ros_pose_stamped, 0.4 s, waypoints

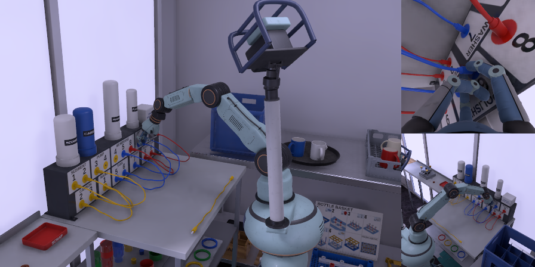R 702 -196 145, 50 1 -87, 87 2 50, 20, tips 0 29 102, 13 -4 143, -12 -4 143. Base. Camera -283 1545 889, 33 -88 -33, -93 -36 2
pose: {position: {x: 0.7022, y: -0.1963, z: 0.1454}, orientation: {x: 0.677, y: 0.690, z: 0.183, w: 0.181}}
gripper: {position: 0.0204}
thumb: {thumb_x: 0.0000, thumb_y: 0.0285, thumb_z: 0.1024}
index: {index_x: 0.0131, index_y: -0.0038, index_z: 0.1431}
middle: {middle_x: -0.0117, middle_y: -0.0042, middle_z: 0.1429}
base: {forward: 0.0000, left: 0.0000, turn_left: 0.000}

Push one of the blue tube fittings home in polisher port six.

pose: {position: {x: 0.7046, y: -0.1970, z: 0.1454}, orientation: {x: 0.679, y: 0.688, z: 0.184, w: 0.178}}
gripper: {position: 0.0390}
thumb: {thumb_x: 0.0000, thumb_y: 0.0265, thumb_z: 0.0975}
index: {index_x: 0.0296, index_y: 0.0073, index_z: 0.1420}
middle: {middle_x: -0.0294, middle_y: 0.0071, middle_z: 0.1430}
base: {forward: 0.0003, left: 0.0000, turn_left: 0.000}
